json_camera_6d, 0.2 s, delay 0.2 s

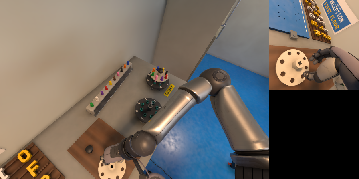R -81 276 470, -7 61 79, -99 4 -12, 30, tips 13 18 105, 20 60 106, 5 61 106, -8 34 55. Base. Camera 630, 8 -61 -79
{"arm": {"position": [-0.081, 0.276, 0.470], "rotation": [0.101, 0.791, -0.603, -0.992, 0.038, -0.116], "gripper": 0.030, "thumb": [0.013, 0.018, 0.105], "index": [0.020, 0.060, 0.106], "middle": [0.005, 0.061, 0.106], "ring": [-0.008, 0.034, 0.055]}, "base": [0.000, 0.000, 0.000]}

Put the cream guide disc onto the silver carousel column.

{"arm": {"position": [-0.091, 0.295, 0.470], "rotation": [0.086, 0.795, -0.601, -0.993, 0.022, -0.113], "gripper": 0.030, "thumb": [0.012, 0.018, 0.105], "index": [0.020, 0.060, 0.106], "middle": [0.005, 0.061, 0.106], "ring": [-0.008, 0.034, 0.055]}, "base": [0.000, 0.000, 0.000]}
